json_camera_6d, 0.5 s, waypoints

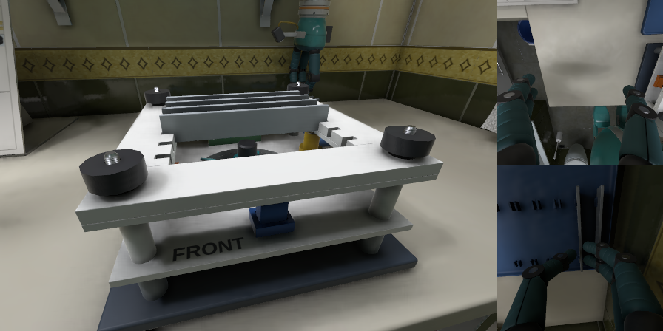R 129 -179 539, -1 84 54, -22 -53 82, 9, tips 0 -14 145, 12 12 146, -12 13 146. L -306 -85 137, 0 87 49, 99 -7 12, 126, tips 0 75 145, 12 -74 147, -12 -74 147. Base. Head -8 29. Camera 896, 0 -87 -49
{"right": {"position": [0.129, -0.179, 0.539], "rotation": [-0.974, 0.111, -0.195, -0.224, -0.531, 0.817], "gripper": 0.009, "thumb": [0.000, -0.014, 0.145], "index": [0.012, 0.012, 0.146], "middle": [-0.012, 0.013, 0.146]}, "left": {"position": [-0.306, -0.085, 0.137], "rotation": [-0.139, -0.484, 0.864, 0.990, -0.072, 0.119], "gripper": 0.126, "thumb": [0.000, 0.075, 0.145], "index": [0.012, -0.074, 0.147], "middle": [-0.012, -0.074, 0.147]}, "base": [0.000, 0.000, 0.000], "head": [-0.138, 0.511]}

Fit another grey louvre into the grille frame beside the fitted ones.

{"right": {"position": [0.128, -0.164, 0.549], "rotation": [-0.973, 0.177, -0.146, -0.220, -0.535, 0.815], "gripper": 0.001, "thumb": [0.000, -0.010, 0.145], "index": [0.012, 0.008, 0.146], "middle": [-0.012, 0.008, 0.146]}, "left": {"position": [-0.306, -0.085, 0.137], "rotation": [-0.139, -0.484, 0.864, 0.990, -0.072, 0.119], "gripper": 0.126, "thumb": [0.000, 0.075, 0.145], "index": [0.012, -0.074, 0.147], "middle": [-0.012, -0.074, 0.147]}, "base": [0.000, 0.000, 0.000], "head": [-0.138, 0.511]}
